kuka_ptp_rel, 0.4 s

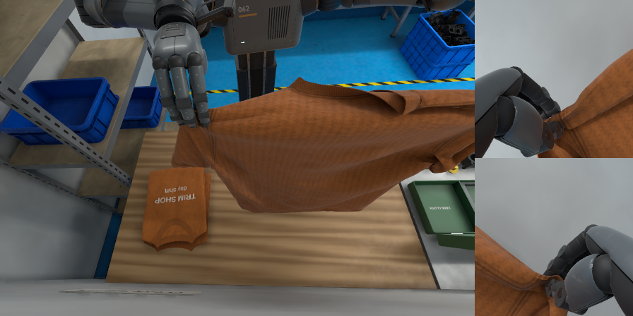R joints 92 85 -67 119 46 -59 72, 650 -187 701, 60 1 -80, 80 2 60, 0, tips 17 46 120, 25 59 125, 6 59 125, -13 51 121. L joints 66 79 -37 108 52 -53 48, 692 257 703, 60 -8 -79, -79 9 -61, 0, tips 18 -46 120, 25 -60 126, 6 -59 125, -13 -51 121. Torso joints 794. Base. Camera 876 -130 957, -48 -2 -87, 9 99 -8

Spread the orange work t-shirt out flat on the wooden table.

R: PTP_REL {A1 -0.85, A2 -3.57, A3 -0.66, A4 -4.03, A5 -4.16, A6 0.30, A7 1.40}
L: PTP_REL {A1 1.17, A2 -3.53, A3 -1.39, A4 -4.67, A5 -1.12, A6 2.71, A7 -3.08}
